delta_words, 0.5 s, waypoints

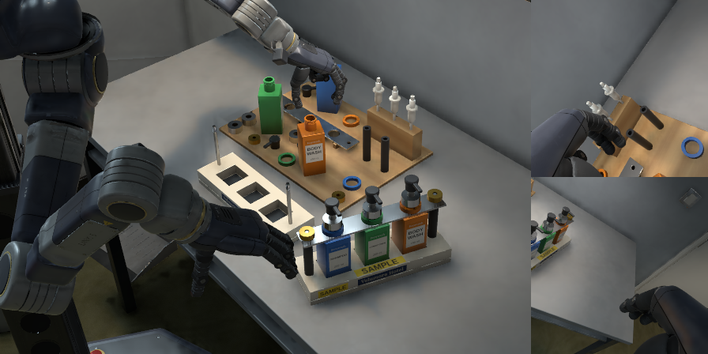R -90 776 763, 0 100 0, 92 0 38, 96, tips 15 -12 123, 21 106 124, 4 106 125, -13 107 122, -28 104 102. L 37 965 1440, 0 100 1, -98 0 -18, 63, tips 15 -8 124, 24 -86 125, 6 -86 125, -10 -40 66, -21 -39 60. Base. Camera 1160, -5 63 78, 100 7 0

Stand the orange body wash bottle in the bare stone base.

R right 0 L left 7 down 1 away 2 tipnear 1 cw 35 open 1t500500500i500499500m500500500r500500500l500500500 B500500500
